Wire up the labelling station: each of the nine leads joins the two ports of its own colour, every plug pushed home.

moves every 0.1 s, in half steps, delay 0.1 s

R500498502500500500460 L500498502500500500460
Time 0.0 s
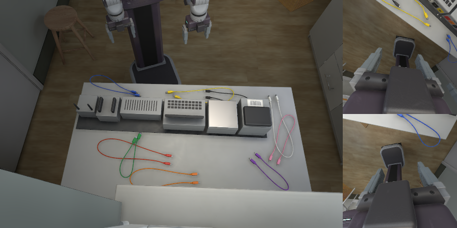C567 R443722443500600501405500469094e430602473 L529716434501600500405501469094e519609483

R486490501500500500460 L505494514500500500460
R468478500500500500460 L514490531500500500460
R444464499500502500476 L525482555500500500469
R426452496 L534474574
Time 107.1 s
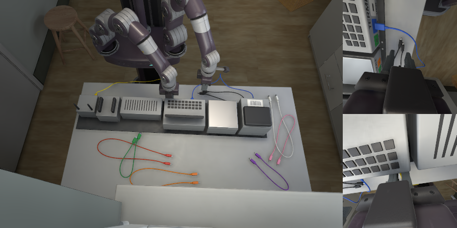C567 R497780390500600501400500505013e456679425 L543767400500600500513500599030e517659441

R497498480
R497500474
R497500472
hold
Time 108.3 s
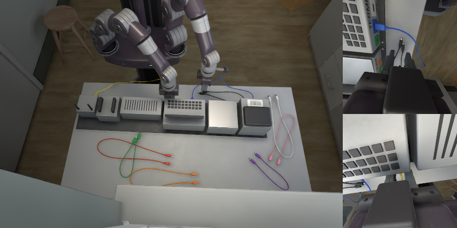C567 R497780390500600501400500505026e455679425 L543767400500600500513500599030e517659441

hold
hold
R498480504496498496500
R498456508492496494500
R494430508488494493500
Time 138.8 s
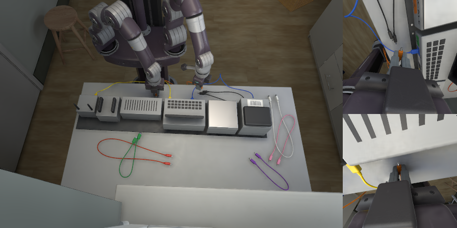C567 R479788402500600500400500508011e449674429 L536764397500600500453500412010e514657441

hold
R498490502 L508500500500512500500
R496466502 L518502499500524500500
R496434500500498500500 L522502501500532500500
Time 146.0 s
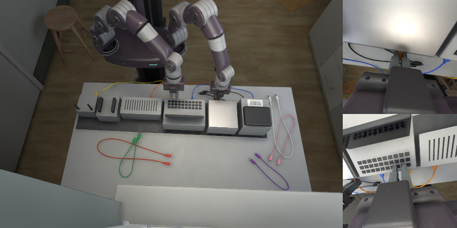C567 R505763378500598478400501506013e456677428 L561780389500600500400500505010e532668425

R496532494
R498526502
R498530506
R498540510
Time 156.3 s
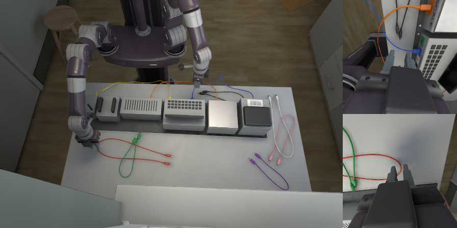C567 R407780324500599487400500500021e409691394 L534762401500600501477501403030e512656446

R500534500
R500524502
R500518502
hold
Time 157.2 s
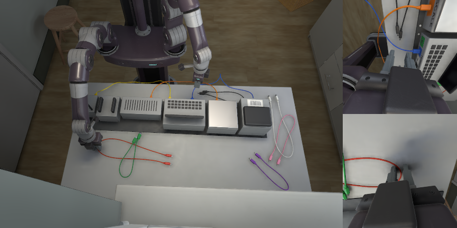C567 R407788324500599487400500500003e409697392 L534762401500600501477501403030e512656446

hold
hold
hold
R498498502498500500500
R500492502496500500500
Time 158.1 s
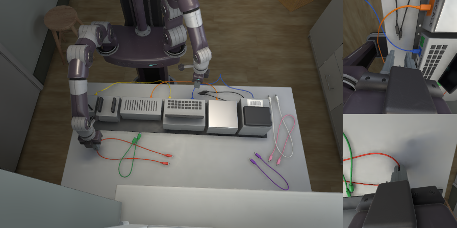C567 R408783324500598482400500500003e409693394 L534762401500600501477501403030e511656446

R514424497486500501500
R516414497484500499500
R520406497482500499500
R524398497480500497500
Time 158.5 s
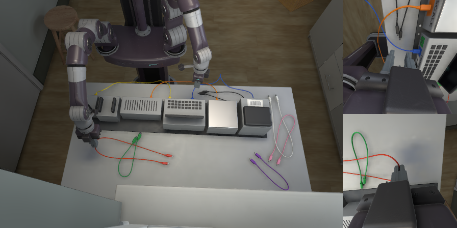C567 R411764322500595469400500500003e411679403 L534762401500600501477501403030e512656446

R528396495480500497500
R532398492478500497500
R538400492478500495500
R542402492480500493500
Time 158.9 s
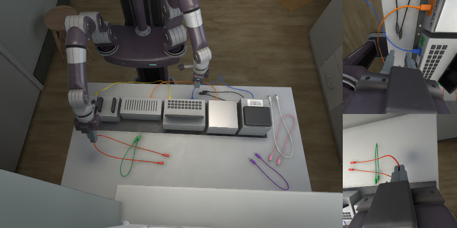C567 R418742321503589454400503500003e413670414 L534762401500600501477501403030e512656446

R548404492480500493500
R552404490480498493500
R557404487480498491500
R557406487479498489500
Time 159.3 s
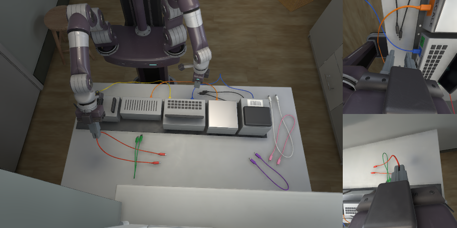C567 R428724318507582443400507499003e416666419 L534762401500600501477501403030e512656446

R558406489477498487500
R556406491477496487500
R552402494477496489500
R550402498479498489500
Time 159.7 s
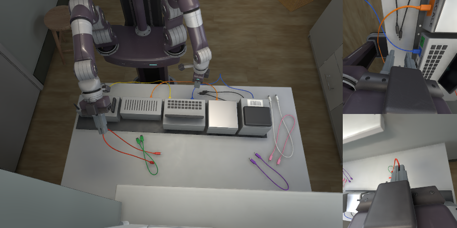C567 R442702315515569429401516495003e419662424 L534762401500600501477501403030e512656446

R546402500479498487500
R540406500479496487500
R536410504479496487500
R530416507481498489500
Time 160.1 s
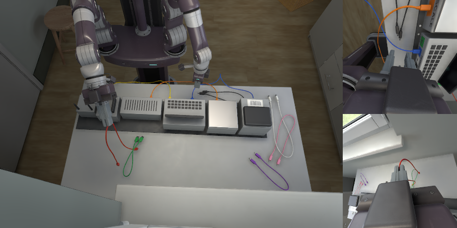C567 R451682315522556420403524490003e420661427 L534762401500600501477501403030e512656446

R524424507486498491500
R518434507488498493500
R514448507488498493500
R510454508490498492500
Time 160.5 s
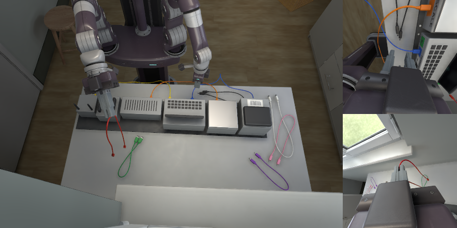C567 R456668316526547416405529487003e421660428 L534762401500600501477501403030e512656446

R508462508492500494500
R506470506494500496500
R506476504496500496500
R504480504496498496500
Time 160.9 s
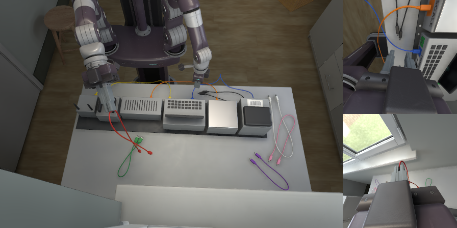C567 R458661317528542414406531485003e422660429 L534762401500600501477501403030e512656446

R504480504494498496500
R502482506
R502484506496500498500
R502486504496500496500
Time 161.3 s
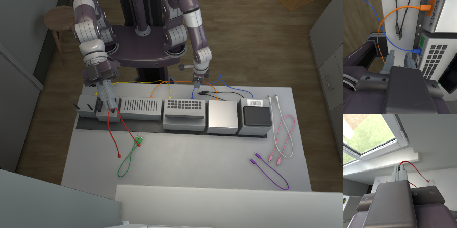C567 R459658317529539413407533483003e422659429 L534762401500600501477501403030e512656446

R500488502496500496500
R500490502
R498494504498500498500
R498496504
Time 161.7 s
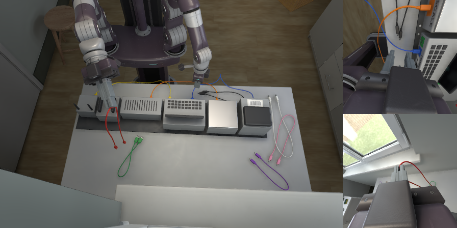C567 R459656317530537412408534483003e421659430 L534762401500600501477501403030e512656446

hold
hold
hold
hold
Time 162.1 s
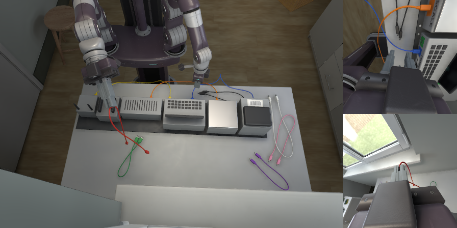C567 R459656317530536412408534483003e421659430 L534762401500600501477501403030e512656446

hold
hold
R498498504
hold
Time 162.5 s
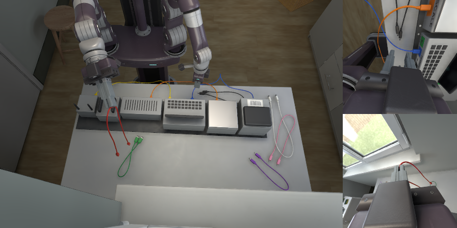C567 R459656317530536412408534483003e421659430 L534762401500600501477501403030e512656446

hold
hold
hold
hold
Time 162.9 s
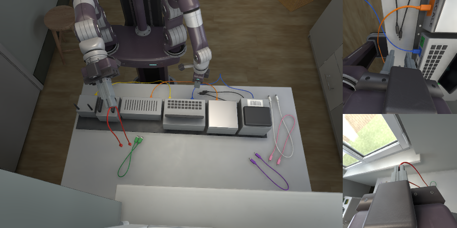C567 R459656317530536412408534483003e421659430 L534762401500600501477501403030e512656446

hold
hold
hold
hold
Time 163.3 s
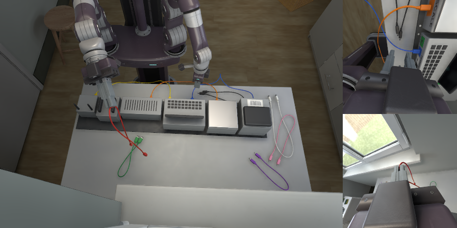C567 R459656317530536412408534483003e421659430 L534762401500600501477501403030e512656446

hold
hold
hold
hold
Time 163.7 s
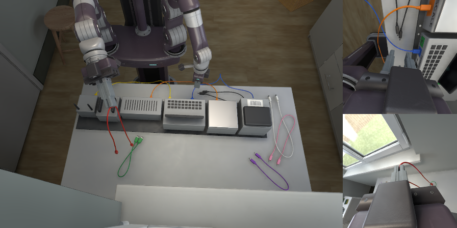C567 R459656317530536412408534483003e421659430 L534762401500600501477501403030e512656446

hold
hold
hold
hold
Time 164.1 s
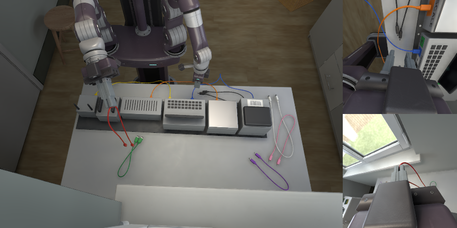C567 R459656317530536412408534483003e421659430 L534762401500600501477501403030e512656446

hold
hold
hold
R498498510
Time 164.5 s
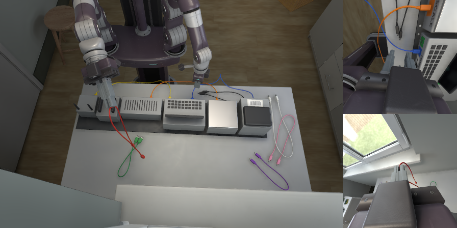C567 R459656317530536412408534483003e421659430 L534762401500600501477501403030e512656446

R501498516502500500500
R501496526504500500500
R504496534506498500500
R504498544506498498500
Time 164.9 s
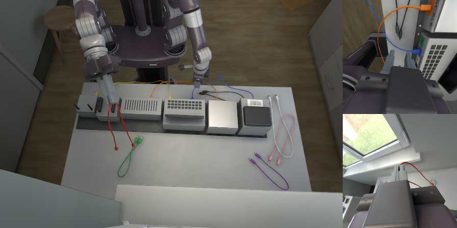C567 R460656322531539413408535483003e421657434 L534762401500600501477501403030e512656446

R507498554506498498500
R507498564508496498500 L498498502
R509498572508494496500
R512498580508494494500
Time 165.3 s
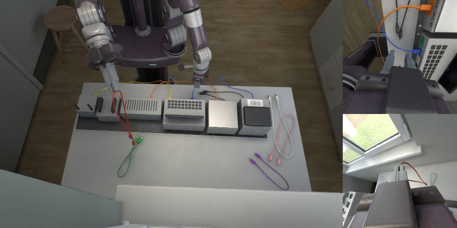C567 R462656334534542416409538482003e418654444 L534762401500600501477501403030e512656446

R514498587510494494500
R519498597510492492500
R523500603512490489500
R527502607511490487500
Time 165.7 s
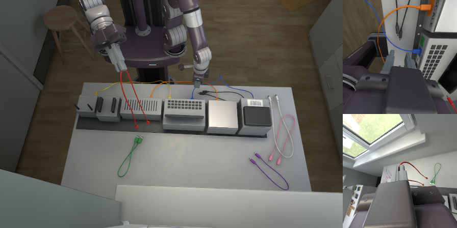C567 R466656354541544420413545480003e412652459 L534762401500600501477501403030e512656446

R529502605513488487500
R531506601515488487500
R533514597517488487500
R532522589520488489500
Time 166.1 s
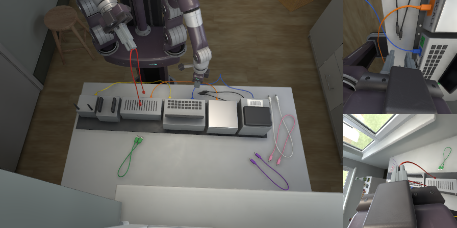C567 R471657373549547427418554479003e407652469 L534762401500600501477501403030e512656446

R532526581520488493500
R529530573522488497500
R527530563522490499500
R525530553522492501500
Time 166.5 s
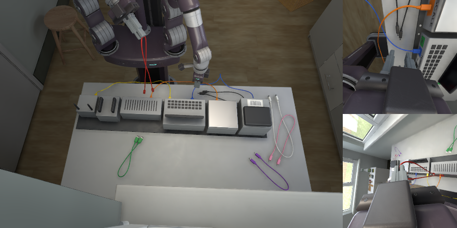C567 R479664392557555439423561482003e400653474 L534762401500600501477501403030e512656446

R520530545520492501500
R516528537516494503500
R511526529512496503500
R509526520510496504500
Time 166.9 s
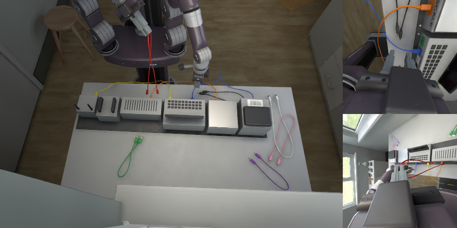C567 R482670400558563449422561486003e398654473 L534762401500600501477501403030e512656446

R505522512
R502516506
R500508502500500498500
R500504500
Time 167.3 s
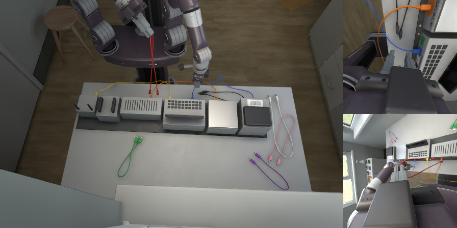C567 R483674401558564451422561487003e398654473 L534762401500600501477501403030e512656446

hold
hold
hold
hold
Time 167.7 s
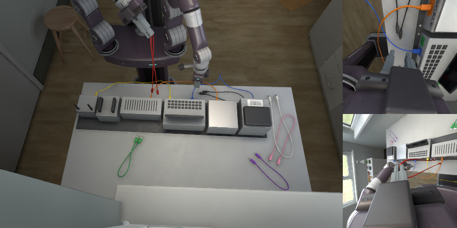C567 R483674401559564451422561487003e398654473 L534762401500600501477501403030e512656446

hold
hold
R498500498
hold
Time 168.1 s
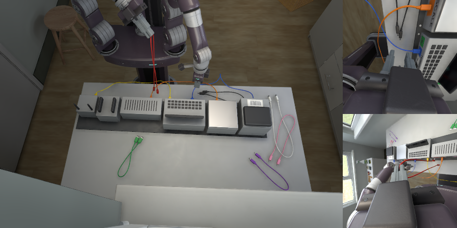C567 R483674401559564451422561487003e398654473 L534762401500600501477501403030e512656446

hold
hold
hold
hold
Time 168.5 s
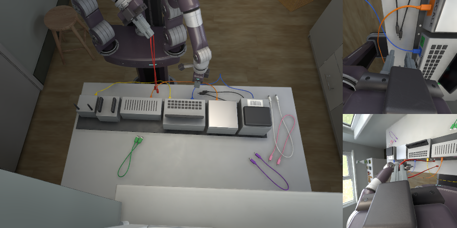C567 R483675401559564451422561487003e398654473 L534762401500600501477501403030e512656446

hold
hold
hold
hold
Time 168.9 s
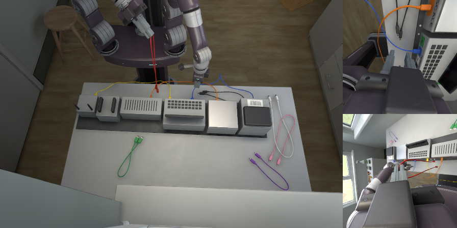C567 R483675401559564451422561487003e398654473 L534762401500600501477501403030e512656446

hold
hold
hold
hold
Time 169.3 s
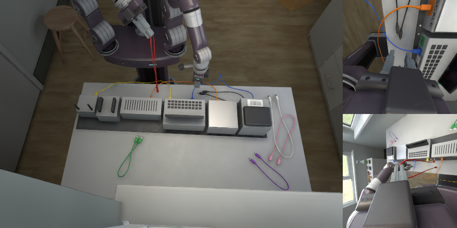C567 R483675401559564451422561487003e398654473 L534762401500600501477501403030e512656446

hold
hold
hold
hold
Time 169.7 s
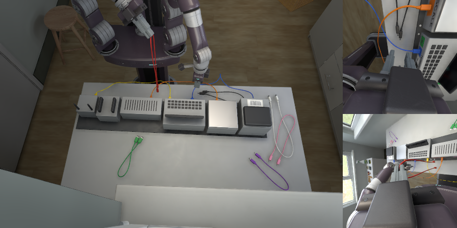C567 R483675401559564451422561487003e398654473 L534762401500600501477501403030e512656446

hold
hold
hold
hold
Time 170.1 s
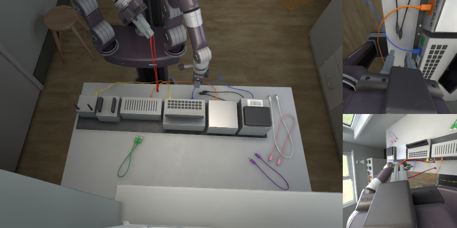C567 R483675401559564451422561487003e398654473 L534762401500600501477501403030e512656446

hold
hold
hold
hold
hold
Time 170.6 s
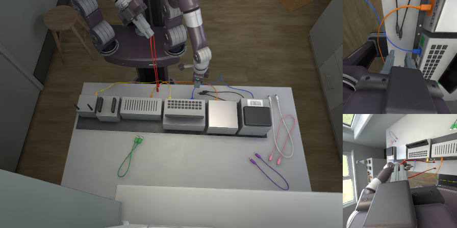C567 R483675401559564451422561487003e398654473 L534762401500600501477501403030e512656446

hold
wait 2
B500499500
B501490500
B502476501
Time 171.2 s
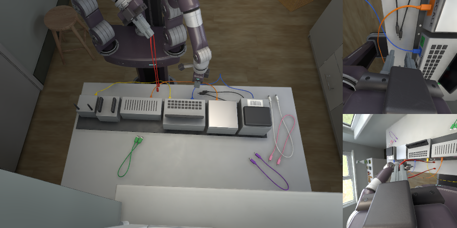C567 R483675401559564451422561487003e397654473 L534762401500600500477500403030e510656446

B503466502
R482496501 B503466502
B502476501
hold
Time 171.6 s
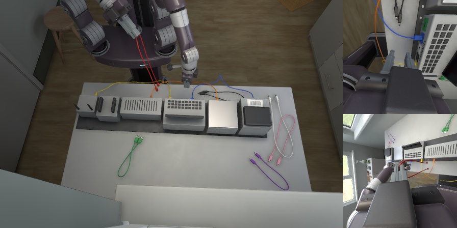C567 R466674401560564451423562486003e383654472 L518761401501600501478501402030e497656446

hold
hold
hold
hold
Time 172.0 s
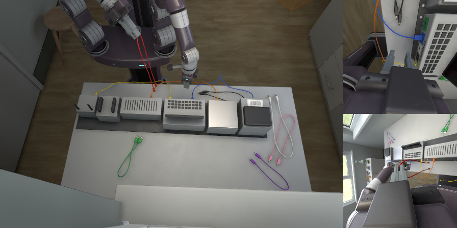C567 R470675400559565451422561486003e384654472 L521762401500600501478500402030e497656445

hold
hold
hold
hold
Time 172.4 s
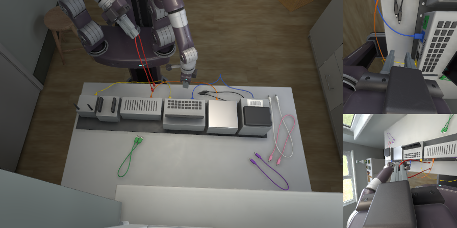C567 R469674401559564451422561486003e383654472 L520762401500600501478501402030e497656446

hold
hold
hold
hold
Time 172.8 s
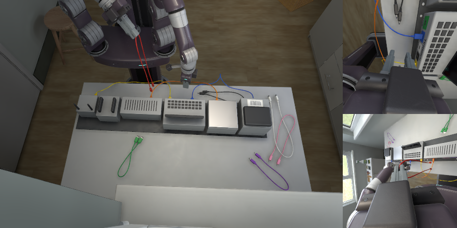C567 R469674401559564451422561486003e383654472 L520762401500600501478501402030e497656446

R492504504502500502500
R484512507504500506500
R478526511507500512500
R473540513509502516500
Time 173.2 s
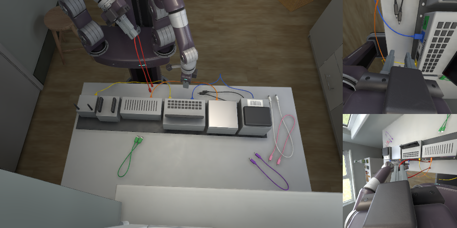C567 R467676402557567452420559487003e383654473 L520762401500600501478501402030e497656446

R471554513511502516500
R469568512511502516500
R466576508511502516500
R464580506511502518500
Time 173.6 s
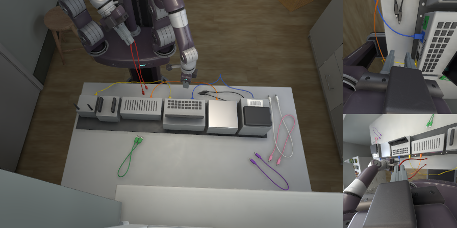C567 R460691404548577458413550493003e381654475 L520762401500600501478501402030e497656446

R460582504509502520500
R454580500509502520500
R448576500511502522500
R442574503513502523500
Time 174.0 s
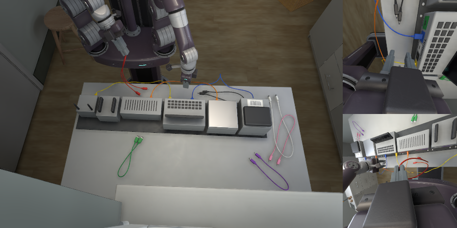C567 R450709405535586463407537497003e382654476 L520762401500600501478501402030e497656446

R438572503513502523500
R436570501515504523500
R432566499515504523500
R430562499515502521500
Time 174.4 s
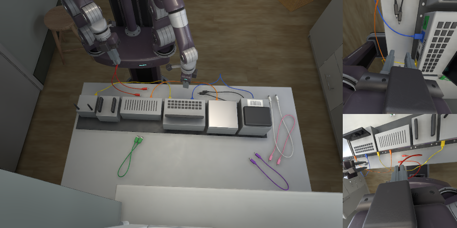C567 R438722405522593471403523502003e385654476 L520762401500600500478501402030e497656446

R426556498513502519500
R422552496513502517500
R420550496511500516500
R420548494509500514500 L496500500
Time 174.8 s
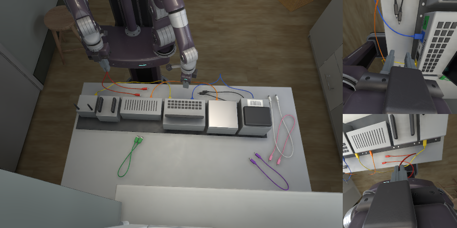C567 R422735405510598481401511504003e390653475 L520762401500600500478501402030e497656446

R418546494507502512500e521492481 L478500501500498500500
R420544494507502512500 L454502502500496500500
R420544494506502510500 L430504501500496500500
R418542492506500508500 L410506502500494500500
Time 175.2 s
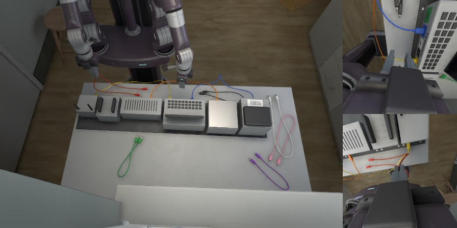C567 R403746404502599488400503505003e396652469 L511762401501600501480501402030e495655447

R416540492508500506500 L402506503500492500500
R416540494508500506500 L398506503498492502500
R420540494508500506500 L398506503500494502500
R424538492508500504500 L398506503500494502500
